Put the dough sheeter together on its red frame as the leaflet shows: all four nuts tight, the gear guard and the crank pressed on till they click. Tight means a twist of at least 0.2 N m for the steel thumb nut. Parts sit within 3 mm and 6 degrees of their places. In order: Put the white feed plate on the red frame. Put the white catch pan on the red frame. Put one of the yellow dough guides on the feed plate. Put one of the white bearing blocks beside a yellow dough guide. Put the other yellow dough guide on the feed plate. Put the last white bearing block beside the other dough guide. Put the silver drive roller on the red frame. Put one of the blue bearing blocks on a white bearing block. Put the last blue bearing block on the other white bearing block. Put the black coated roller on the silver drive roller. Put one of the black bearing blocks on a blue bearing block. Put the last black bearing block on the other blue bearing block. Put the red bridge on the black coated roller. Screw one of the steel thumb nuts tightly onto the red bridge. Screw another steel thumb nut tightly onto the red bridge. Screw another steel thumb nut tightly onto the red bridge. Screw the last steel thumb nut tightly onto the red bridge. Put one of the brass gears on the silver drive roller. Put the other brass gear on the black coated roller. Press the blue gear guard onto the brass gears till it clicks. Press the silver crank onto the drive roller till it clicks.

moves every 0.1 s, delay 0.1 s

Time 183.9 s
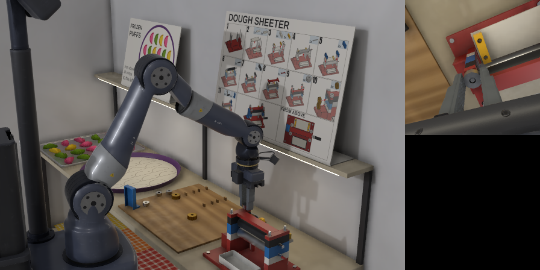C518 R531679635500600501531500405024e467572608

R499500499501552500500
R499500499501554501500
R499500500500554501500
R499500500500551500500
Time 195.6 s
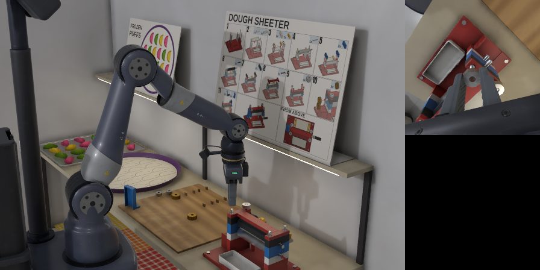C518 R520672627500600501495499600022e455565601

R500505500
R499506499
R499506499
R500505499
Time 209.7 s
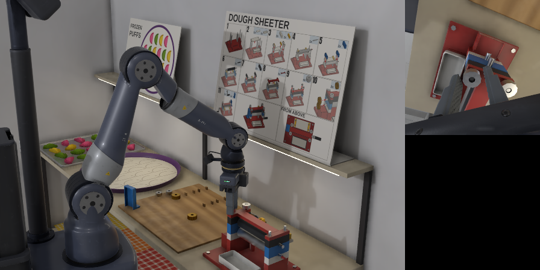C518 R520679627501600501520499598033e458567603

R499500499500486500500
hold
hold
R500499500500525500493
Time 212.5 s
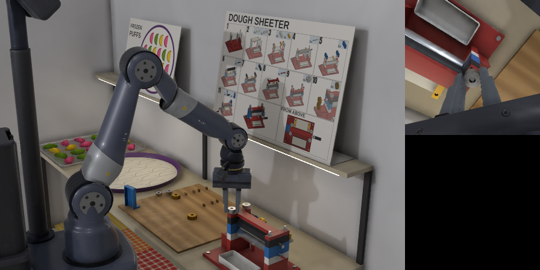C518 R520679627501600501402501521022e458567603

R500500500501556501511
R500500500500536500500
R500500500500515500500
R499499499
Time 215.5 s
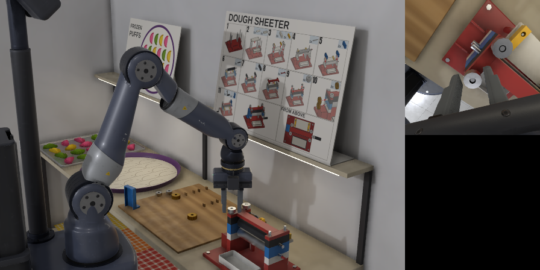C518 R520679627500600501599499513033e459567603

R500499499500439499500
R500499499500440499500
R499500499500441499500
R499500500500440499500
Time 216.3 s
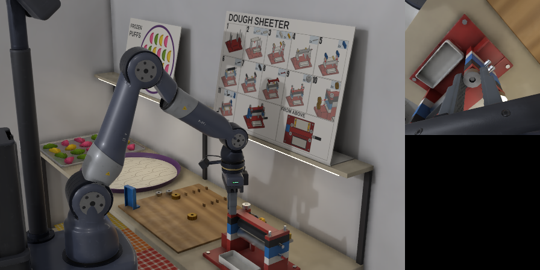C518 R520679627500600502488498599024e459567603

hold
R500500500500500500493
hold
hold
R499500500500525500500
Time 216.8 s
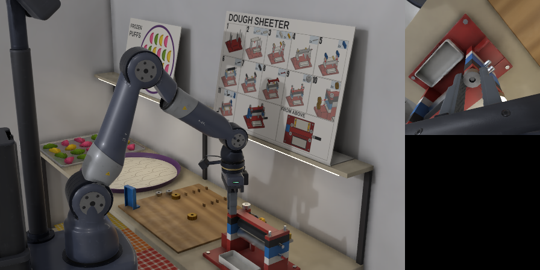C518 R520679627501600501486499599023e459567603

R499500500500550500500
R499500500501560501500
R499500500501561501500
R499500500501560501500
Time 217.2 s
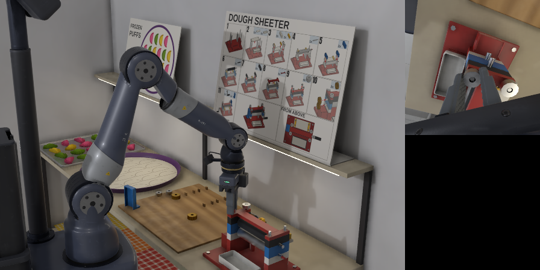C518 R520679626501600501554499584023e458567603

R499500501501559501500
R500500501501560501500
R500500501500560501500
R500500501500561501500
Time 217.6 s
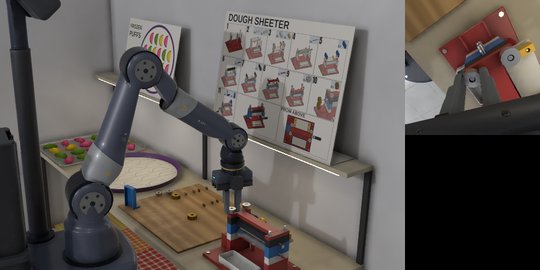C518 R520679626501600501597499523023e458567603

R500500501501560501500
R500500501501561500500
R500500501501559500500
R500500501501559501500
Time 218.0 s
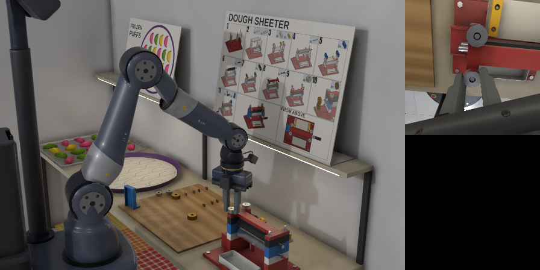C518 R520679626501600501578500437022e458567603

R500500501501561501500
R500500500501561500500
R501500500501559500500
R501500500501559500500
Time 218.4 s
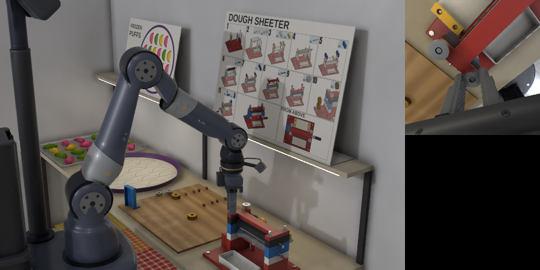C518 R520679627501600501500501400022e459567603

R501500500501561500500
R500500500501561500500
R500500500501560500500
R500500500501559500500
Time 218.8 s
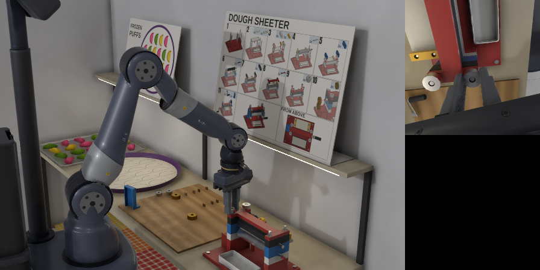C518 R520679627501600501422501438022e459567603

R500500500501560500500
R500500500501561501500
R500500500501561501500
R500500500501560500500
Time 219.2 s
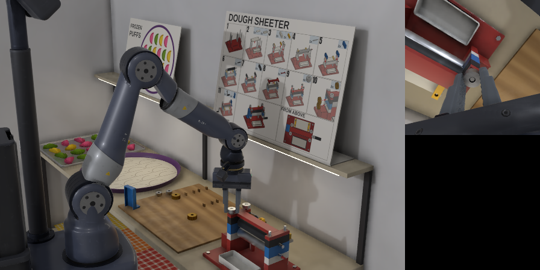C518 R520679627501600501402500522022e459567603

R500500500500555500511
R500500500500536501500
R499500499501515500500
hold
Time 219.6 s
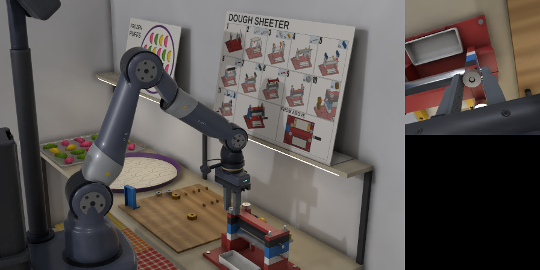C518 R520679627500600501445499584033e459567603

R499499499500500500500
hold
hold
hold
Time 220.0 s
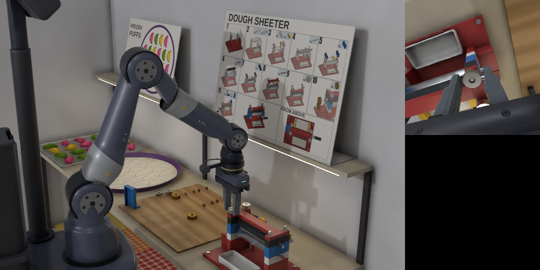C518 R520679627501600501446499584033e459567603

hold
R500500500500475500500
R500500500500451499500
R500499499500442499500
R500499499500440499500
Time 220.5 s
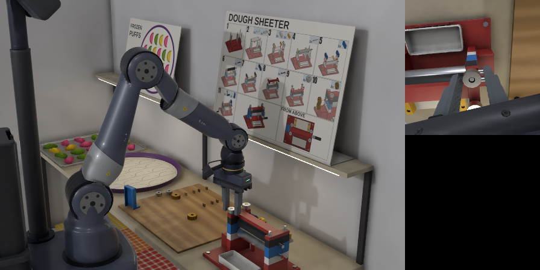C518 R520680627501600501420500560033e459567603

R500499499500441500500
R499500499500440500500
R499500499500440499500
R499500500500441499500
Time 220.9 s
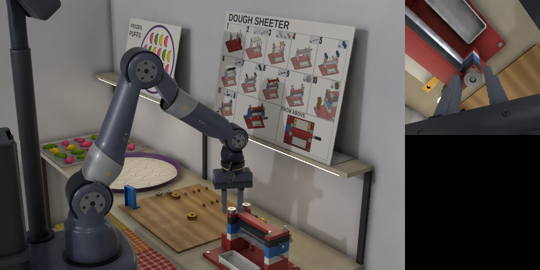C518 R520679627500600501403501476033e459567603

R500499500500441499500
R500499499500441499500
R500499499500441500500
R499500500499439500500
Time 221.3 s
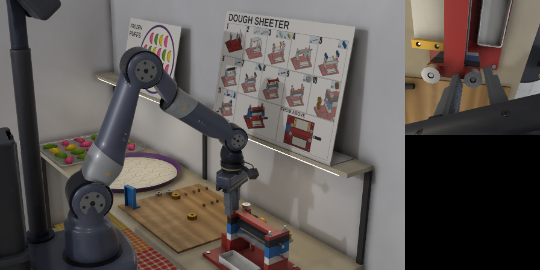C518 R520679627501600502468502405033e459567603

R500500500500441499500
R500500499500441499500
R500499499500440499500
R499500499500440499500
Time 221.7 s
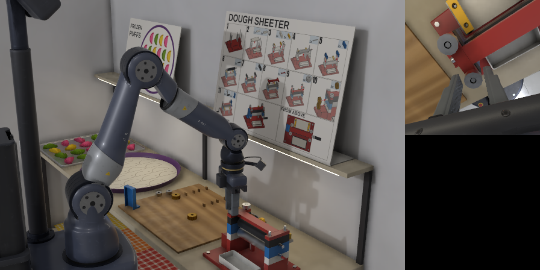C518 R520679627501600502544501410033e459567603

R499500499500440500500
R500499499499440500500
R500499500500440499500
R499500500500445499483
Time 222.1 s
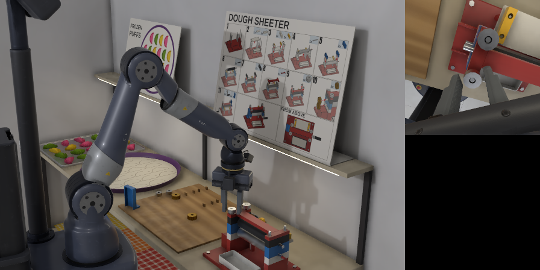C518 R520679627500600501597500478033e459567603

R499500499500465499500
R500499499500486500500
hold
hold
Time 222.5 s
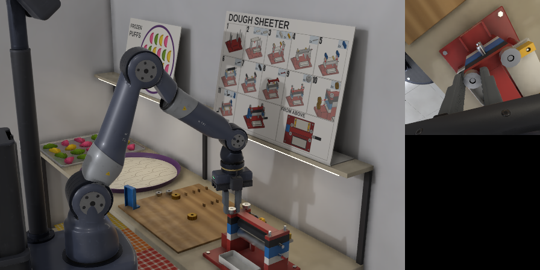C518 R520679627500600501595499532024e459567603

R500499499500500500492
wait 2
R500499499500522500500
R500499499500544500500
R500499499500553500500
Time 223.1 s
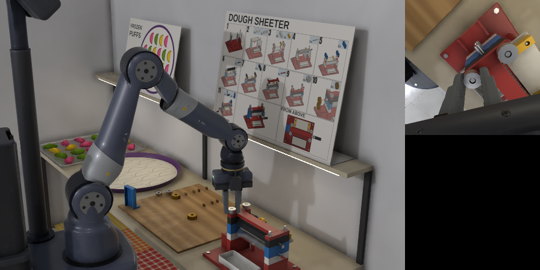C518 R520679627500600501599499511024e459567603

R500499499500554501500
R500499499500553501500
R500499499500554501500
R500499500500553501500
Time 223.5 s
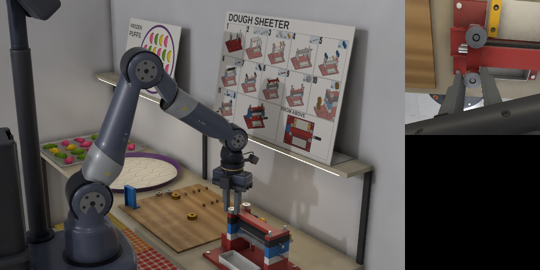C518 R520680627501600501577500436024e459567603

R499499500501553500500
R499499500501553500500
R499499500501554501500
R499499500501553501500
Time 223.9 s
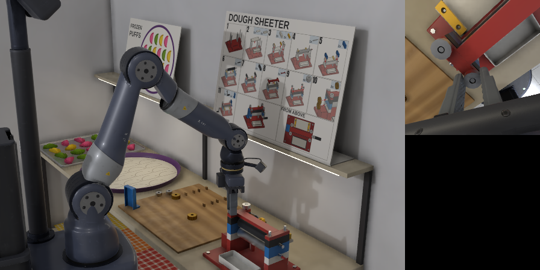C518 R520680627501600501508501400024e459567603

R499499500501554501500
R499499500501553501500
R499499500501552500500
R499499500500544500500
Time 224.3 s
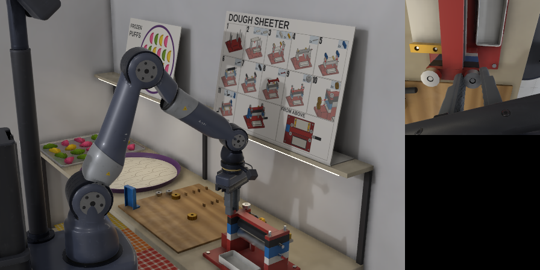C518 R520680626500600501434501425024e459567603

R500499501501536500500
R500499501501533500500
R500499501501532500500
R500499501500532500500
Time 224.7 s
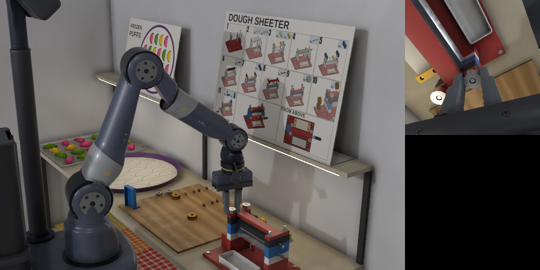C518 R520680626501600501403501475024e459567603

R500499501500532500500
R500499500501532500500
R500499499501532500504
R500499499500532500500
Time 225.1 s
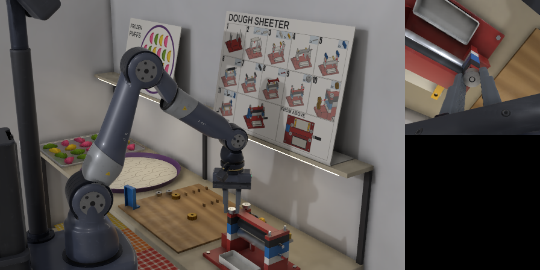C518 R520680627501600502401500516023e459567603

R500499499500530500500
R499499499500523500500
R499500499500494500500
hold
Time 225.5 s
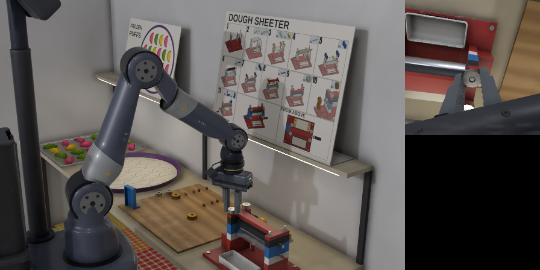C518 R520680627501600501413500549023e459567603

hold
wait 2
R500500500500500500510
hold
hold
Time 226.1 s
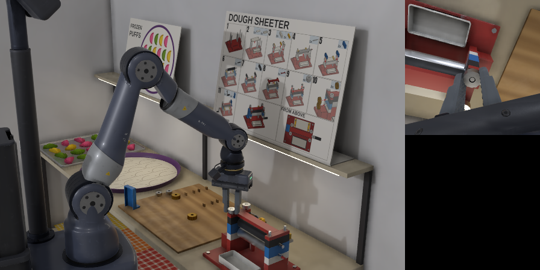C518 R520680627501600501408500539023e459567603

hold
hold
R499499499
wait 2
R500498499
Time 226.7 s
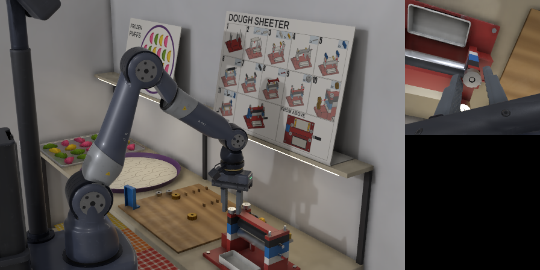C518 R520680627501600501408500539033e459567603

R500493499
R500488500500499500500
R498489503500495500500
R496494508500491500500
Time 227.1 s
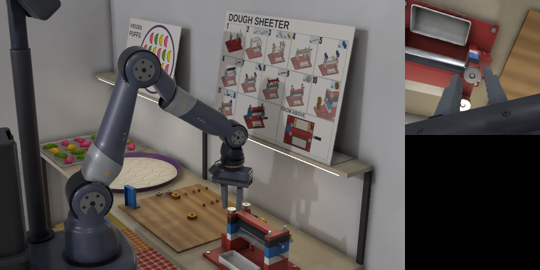C518 R520676627501600501407500536033e457566602

R490497519500485500500
R484499530500480500500
R478501541500477500500
R475502549500476500503
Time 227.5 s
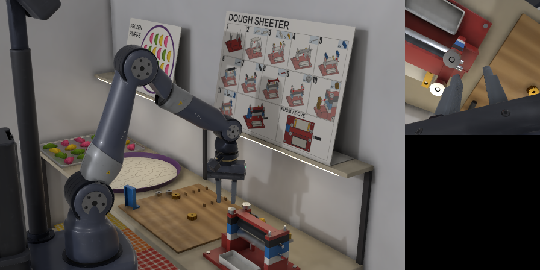C518 R515675637501600501401501514033e455566605

R474503553500476500500
R474504552500477500503
R474505552500478500500
R474505552501479500500
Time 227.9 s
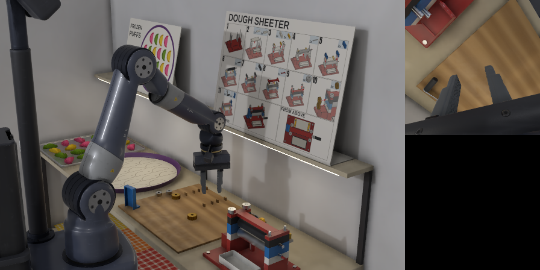C518 R504677660501600500402501478039e453567614

R474505552501479501500
R474506551500479501504
R475507551500479500500
R474507552501479500500
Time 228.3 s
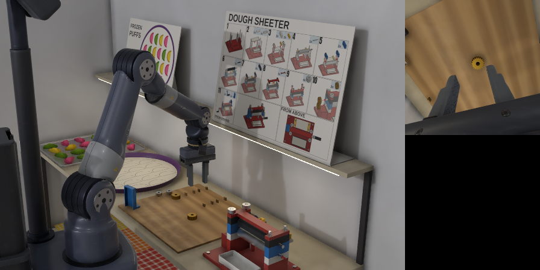C518 R492680683500600500414500448043e451571626

R474507552501479500500
R475508551501479500500
R475509550500479501500
R474510551500479501500
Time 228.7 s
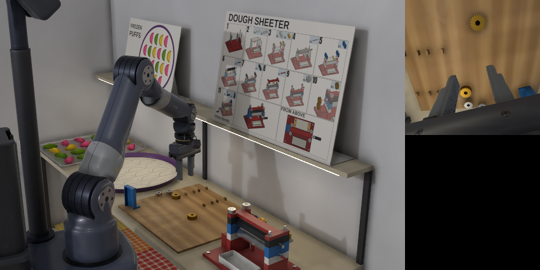C518 R481683705501600500435500424043e449578639

R474511552501478500500
R475512550501477500500
R478513545501478500500
R481515538501480501500
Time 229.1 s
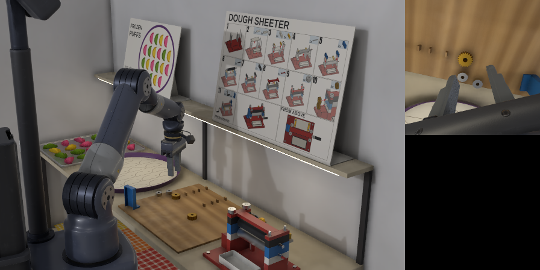C518 R469689730500600500467500405043e445593657

R488514524501486501500
R493512513500491500500
R497506505501495500500
R499501501
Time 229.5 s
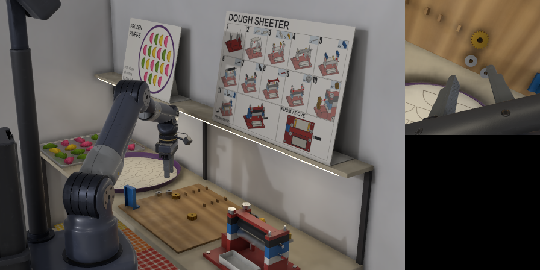C518 R465694737500600500482500402043e444600663

hold
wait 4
R500498498
hold
hold
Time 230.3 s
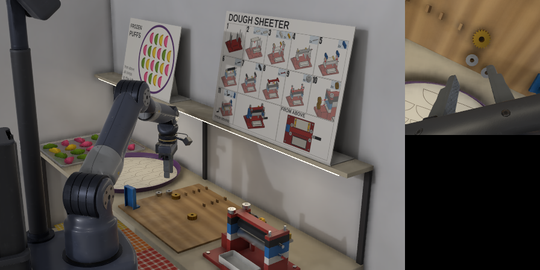C518 R465694737499600501483500401043e444600663

hold
R500508499
R500518500
R500527500499501500500
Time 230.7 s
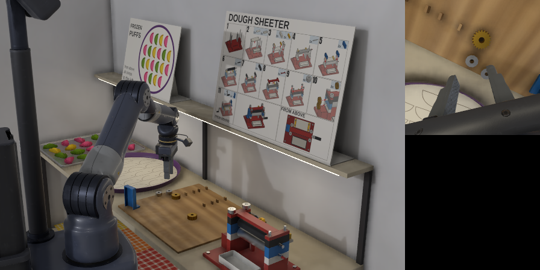C518 R465697737499600500483500402043e444601663

R500530500
R500527499
R500521499
R499515499
